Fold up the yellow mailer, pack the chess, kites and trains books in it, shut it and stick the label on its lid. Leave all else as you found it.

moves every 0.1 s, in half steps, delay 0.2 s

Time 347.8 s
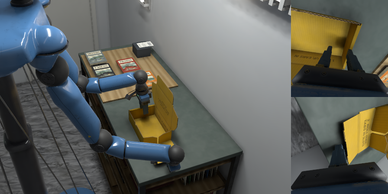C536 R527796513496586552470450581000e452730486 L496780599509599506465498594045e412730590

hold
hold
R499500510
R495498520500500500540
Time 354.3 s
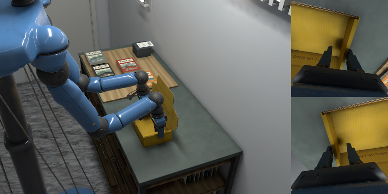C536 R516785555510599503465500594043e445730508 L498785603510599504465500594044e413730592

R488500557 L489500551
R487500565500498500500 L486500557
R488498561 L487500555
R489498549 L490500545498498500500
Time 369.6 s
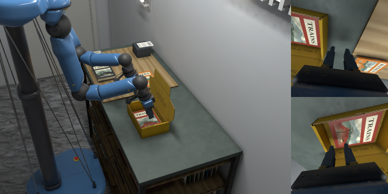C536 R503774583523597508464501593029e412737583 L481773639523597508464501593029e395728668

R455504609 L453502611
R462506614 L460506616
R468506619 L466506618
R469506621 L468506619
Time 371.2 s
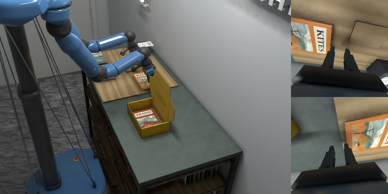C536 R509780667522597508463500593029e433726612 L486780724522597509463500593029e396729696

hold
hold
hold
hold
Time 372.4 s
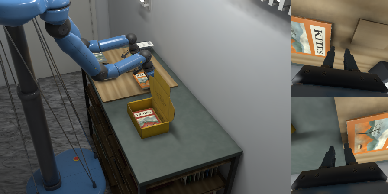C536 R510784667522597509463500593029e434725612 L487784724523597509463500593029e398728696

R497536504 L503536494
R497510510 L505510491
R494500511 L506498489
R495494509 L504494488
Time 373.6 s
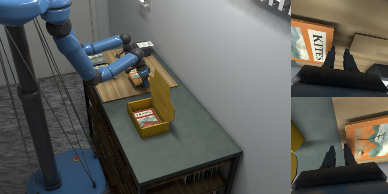C536 R496780663523597508464501593027e423731606 L475779717522597510463499593027e385734691

R458486426 L463486412
R494490408502500502500 L502490397
R515494401 L523494388
R526494401 L529494387496502499500
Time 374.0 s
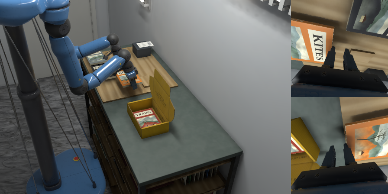C536 R481776649523597508464501593027e409737593 L459775703523597510463499593027e370737686

R526494401 L531492389
R524494400 L531492389
R524494400 L529492389
R525494403 L531492389
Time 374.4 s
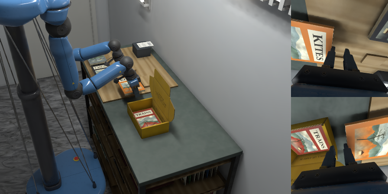C536 R486775623522597508464501593027e402737586 L465774677522597510463499593027e377736681

R531496403 L539494392
R539496404 L545494393
R545498407 L551494394
R549498410 L554496396
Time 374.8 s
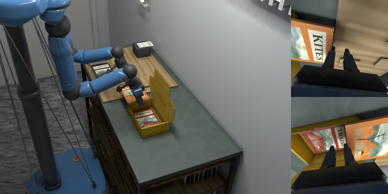C536 R492774603523597508464501593027e403737585 L471774657522597510463499593027e384734676

R551498410 L556496399
R546498417 L553494406
R525498451 L532492440
R506498485 L512492473
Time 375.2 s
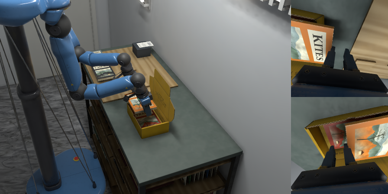C536 R504774580523597508464501593027e415736582 L483774634522597510463499593028e401724663

hold
hold
L501496496
hold
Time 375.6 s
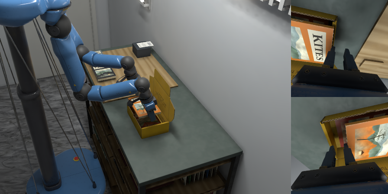C536 R507774575523597508464501593027e416736581 L486773629522597510463499593028e403723661

hold
hold
hold
hold
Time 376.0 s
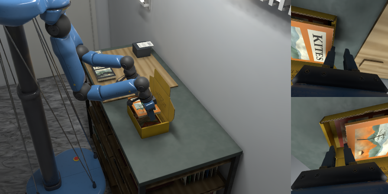C536 R506773575523597508464501593027e416736582 L486773629522597509464499593028e403723661

R512504487 L517502476
R526514471 L532512458
R522538475 L527532461
R510560489 L515554478
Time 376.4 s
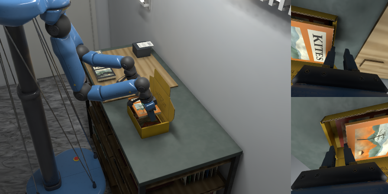C536 R508774572523597507464501593027e419735580 L488774626522597509463499593028e406720658

R500566500 L506562489
R495562505 L501558494
R493550507 L501546496
R495536507 L503532496
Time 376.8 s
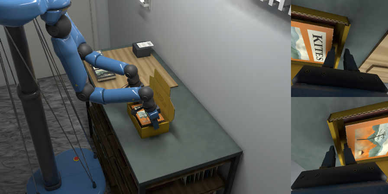C536 R511785569522597508464501593027e420735580 L490785623521597510464499593028e408718657

R495518505 L503514494
L505502493
hold
R497500506
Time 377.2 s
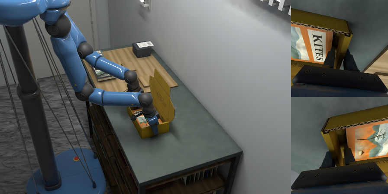C536 R511793569523597508464501593027e419735580 L490793623522597509464499593027e410717656

R499500506 L503500496
R500500498 L500500502
R503494492 L497494508
R503462492 L497462508
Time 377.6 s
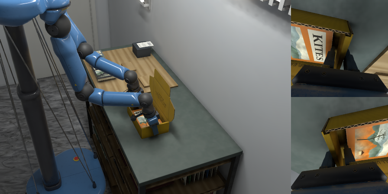C536 R511793569523597508464501593028e419735580 L490793623522597509464500593028e410717656

R501428496 L497430504
R498414500 L500416502
R493420509 L495422509500500502471
R470452544497500506500 L469452546499500506500
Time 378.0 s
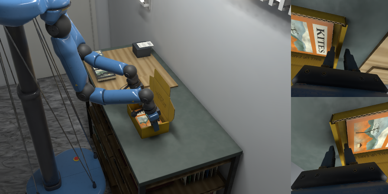C536 R511781568522597508464500593029e421735579 L490780624523597508464501593029e406720658

R444484583496500512500 L442484585497500510500
R431496604496500512500 L427498605496500512500
R429498607494500511500 L425500609496498514500
R429500605494500511500 L427500609496498512500
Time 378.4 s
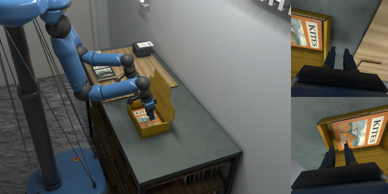C536 R502774583517598506464500593029e414736583 L480774639517598506464501593012e397728668

R432502602499498510500 L429502607497500510500
R434504602 L431506604
R434506602499500504500 L431506606
R433506604500500502500 L431506608
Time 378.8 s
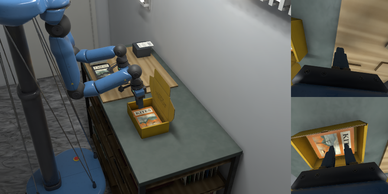C536 R487774606510599504463500593029e406737586 L464774663511599503464501593000e382734679

R433504606 L431506610
R435504606 L433508610502498502500
R435506606 L433508608
R435506606 L433506608
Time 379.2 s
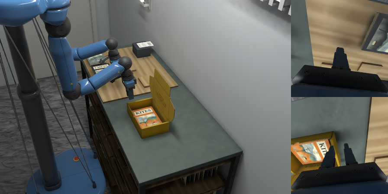C536 R474775626510599503464501593029e402737586 L451775684511599503464501593000e370737684

R435506604 L433506608
R435506606 L433508608
R435506606 L433506608
R435506606 L433506608
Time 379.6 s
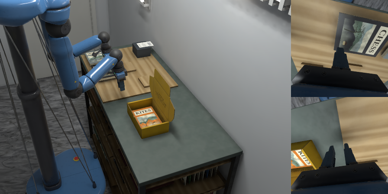C536 R458776652510599503464501593029e403737590 L435776711510599503463501593000e356737683

R435506606 L433508608
R435508606 L433510610
R440514601 L438514603
R458530569 L456532571
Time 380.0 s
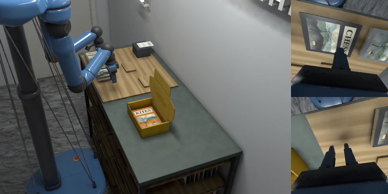C536 R445777673510599503464501593029e406736599 L422777731510599503463501593000e355737681

R479542534 L479546536
R495530509 L492532513
R500510500
L500500498500500500500
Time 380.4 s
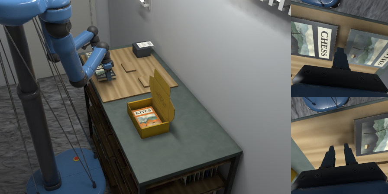C536 R438784686510599503464501593029e406734608 L414784745510599503463500593000e357737682

R500500500 L500500500
hold
hold
hold
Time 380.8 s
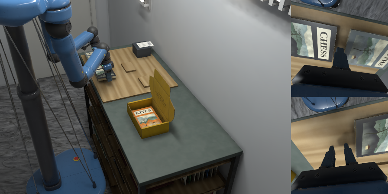C536 R438785685510599503464500593029e407734608 L414784744510599503463500593000e357737682

R498498500 L498498500
R498498500
hold
hold
